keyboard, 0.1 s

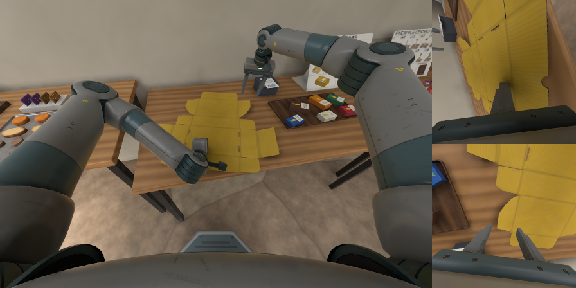R 182 426 695, -6 98 20, -99 -8 8, 71. L -48 524 393, 7 65 75, -5 76 -65, 0. Base. Head 0 51. Camera 540, 0 78 62, 100 0 0

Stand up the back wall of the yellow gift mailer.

R> d6 f7 s3 i2 e1 j7 x2
